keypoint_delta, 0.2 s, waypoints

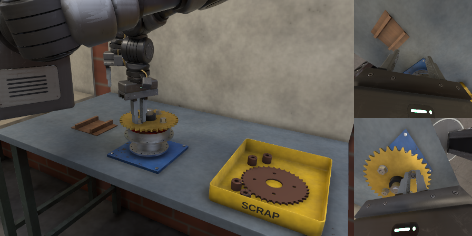R -107 328 830, 0 100 0, -81 0 -59, 16. L -211 288 1091, 0 100 0, 100 0 9, 70. Base. Camera 471, 1 36 93, 100 -3 0

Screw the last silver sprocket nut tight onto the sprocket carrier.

R500500500492500481510500520 L500500500 B500500500
